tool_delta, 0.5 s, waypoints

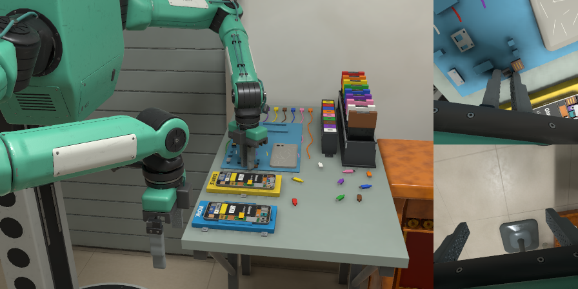R -100 517 733, 0 100 0, 18 0 98, 110. L 70 648 1287, 0 100 0, 69 0 -72, 15. Base. Camera 666, -1 41 91, 100 3 0

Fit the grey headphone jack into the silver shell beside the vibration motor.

R500499500501499500500 L495501483500501501498 B500500500
